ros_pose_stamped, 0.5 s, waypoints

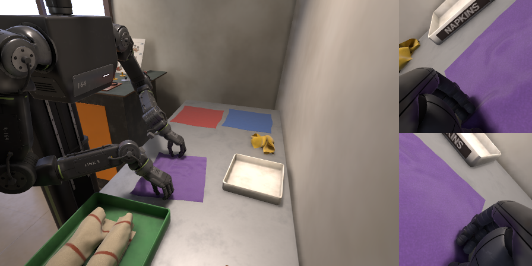R 362 -58 813, 2 0 -100, 99 14 2, 20, tips 12 20 104, 18 53 105, 3 52 105, -11 50 103, -23 52 91. L 326 181 813, 2 0 -100, -99 -15 -2, 18, tips 12 -21 105, 18 -52 106, 4 -52 106, -10 -49 102, -23 -53 92. Base. Camera 627 -608 1383, -21 85 -48, 97 26 3
right_pose: {position: {x: 0.3621, y: -0.0585, z: 0.8129}, orientation: {x: 0.656, y: 0.755, z: 0.007, w: 0.005}}
right_gripper: {position: 0.0195}
right_thumb: {thumb_x: 0.0122, thumb_y: 0.0202, thumb_z: 0.1044}
right_index: {index_x: 0.0179, index_y: 0.0532, index_z: 0.1051}
right_middle: {middle_x: 0.0032, middle_y: 0.0515, middle_z: 0.1052}
right_ring: {ring_x: -0.0107, ring_y: 0.0500, ring_z: 0.1027}
right_little: {little_x: -0.0233, little_y: 0.0520, little_z: 0.0913}
left_pose: {position: {x: 0.3262, y: 0.1811, z: 0.8130}, orientation: {x: -0.757, y: 0.653, z: -0.006, w: 0.006}}
left_gripper: {position: 0.0184}
left_thumb: {thumb_x: 0.0120, thumb_y: -0.0213, thumb_z: 0.1047}
left_index: {index_x: 0.0177, index_y: -0.0524, index_z: 0.1056}
left_middle: {middle_x: 0.0036, middle_y: -0.0522, middle_z: 0.1056}
left_ring: {ring_x: -0.0103, ring_y: -0.0492, ring_z: 0.1024}
left_little: {little_x: -0.0232, little_y: -0.0531, little_z: 0.0918}
base: {forward: 0.0000, left: 0.0000, turn_left: 0.000}

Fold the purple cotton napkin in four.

right_pose: {position: {x: 0.3626, y: -0.0588, z: 0.8096}, orientation: {x: 0.655, y: 0.755, z: 0.008, w: 0.007}}
right_gripper: {position: 0.0029}
right_thumb: {thumb_x: 0.0130, thumb_y: 0.0291, thumb_z: 0.1044}
right_index: {index_x: 0.0179, index_y: 0.0455, index_z: 0.1052}
right_middle: {middle_x: 0.0032, middle_y: 0.0419, middle_z: 0.1053}
right_ring: {ring_x: -0.0107, ring_y: 0.0394, ring_z: 0.1021}
right_little: {little_x: -0.0235, little_y: 0.0441, little_z: 0.0914}
left_pose: {position: {x: 0.3267, y: 0.1820, z: 0.8098}, orientation: {x: -0.757, y: 0.653, z: -0.007, w: 0.008}}
left_gripper: {position: 0.0005}
left_thumb: {thumb_x: 0.0122, thumb_y: -0.0322, thumb_z: 0.1047}
left_index: {index_x: 0.0178, index_y: -0.0408, index_z: 0.1048}
left_middle: {middle_x: 0.0036, middle_y: -0.0402, middle_z: 0.1056}
left_ring: {ring_x: -0.0104, ring_y: -0.0380, ring_z: 0.1024}
left_little: {little_x: -0.0234, little_y: -0.0434, little_z: 0.0919}
